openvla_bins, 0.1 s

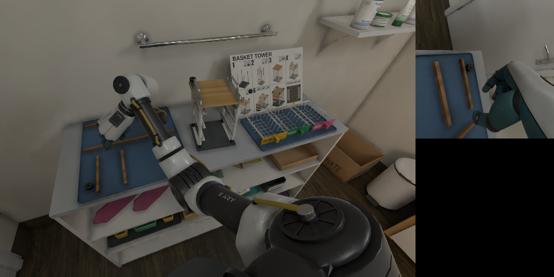R -312 13 651, -41 44 80, -53 60 -60, 22, tips 15 21 124, 15 73 125, 6 43 74, -10 41 66, -22 39 59. Base. Head -43 43. Camera 627, 4 -70 -72

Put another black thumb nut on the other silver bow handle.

119 143 127 128 119 121 59 128 128 128 128 128 128 128 128 128 128 128 128 128 128 128 128 128 128 128 128
